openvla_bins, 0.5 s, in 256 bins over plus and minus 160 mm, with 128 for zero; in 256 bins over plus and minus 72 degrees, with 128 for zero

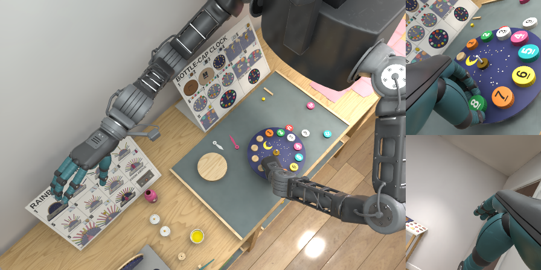R -267 122 837, -35 86 38, -49 18 -85, 96, tips 15 -12 123, 21 106 124, 4 106 125, -13 107 122. L 267 144 1432, 7 41 91, 25 87 -42, 24, tips 15 -25 124, 23 -64 125, 6 -64 125, -10 -43 56. Base. Camera 1439, -8 -41 -91

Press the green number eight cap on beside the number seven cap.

128 128 128 128 128 128 255 128 128 128 128 128 128 128 128 128 128 128 128 127 126 124 128 128 128 26 126 148 136 130 119 132 128 118 132 128 128 128 128 128 128
